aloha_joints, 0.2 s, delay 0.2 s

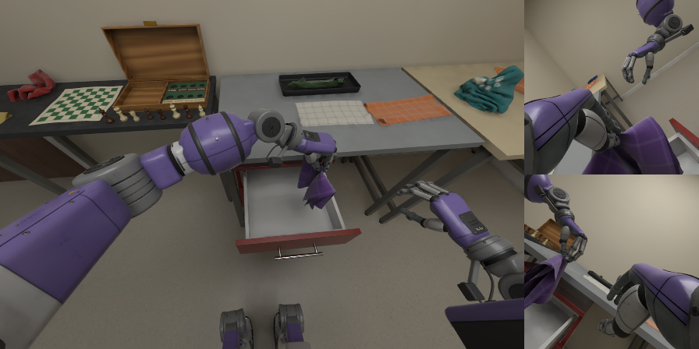R joints 23 105 -72 121 -91 -67 164, 339 -389 852, 66 14 -74, 73 15 67, 34, tips 15 22 125, 21 71 125, 4 72 125, -13 72 122. L joints 89 10 -75 83 88 -43 -35, 460 -205 865, -1 -35 -94, 1 94 -35, 0, tips 15 -38 125, 23 -51 126, 5 -51 126, -13 -47 122. Torso joints 393. Base. Head -5 55. Camera 171 -6 1261, 57 -5 -82, -9 -100 0
[1.550, 0.173, -1.310, 1.449, 1.542, -0.745, -0.608, 0.00, 0.015, -0.038, 0.125, 0.023, -0.051, 0.126, 0.005, -0.051, 0.126, -0.013, -0.047, 0.122, 0.403, 1.829, -1.261, 2.110, -1.588, -1.168, 2.867, 0.36, 0.015, 0.022, 0.125, 0.021, 0.071, 0.125, 0.004, 0.072, 0.125, -0.013, 0.072, 0.122, 0.393, 0.000, 0.000, 0.000, -0.086, 0.958]

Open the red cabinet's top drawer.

[1.426, 0.086, -1.294, 1.276, 1.579, -0.675, -0.822, 0.00, 0.019, -0.071, 0.109, 0.018, -0.030, 0.115, 0.005, -0.040, 0.120, -0.013, -0.047, 0.122, 0.403, 1.829, -1.261, 2.110, -1.589, -1.168, 2.867, 0.36, 0.015, 0.021, 0.124, 0.021, 0.071, 0.125, 0.004, 0.072, 0.125, -0.013, 0.072, 0.122, 0.393, 0.000, 0.000, 0.000, -0.086, 0.958]
